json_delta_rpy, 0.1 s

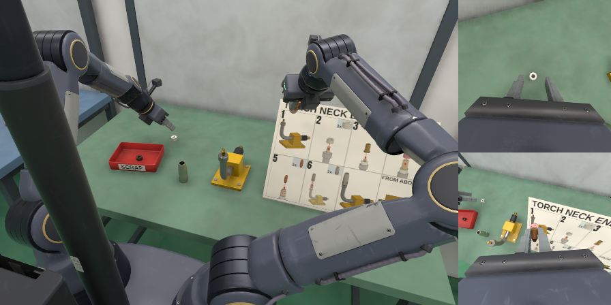R 490 -227 307, 60 23 -77, 36 -93 0, 14. L 635 232 80, 53 -26 -81, -44 -90 0, 44. Base. Camera -227 -261 662, 78 23 -59, 29 -96 1

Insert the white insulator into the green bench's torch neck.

{"right": {"grip": 0.07}, "left": {"position": {"x": 4.1, "y": -1.4, "z": -8.8}}}
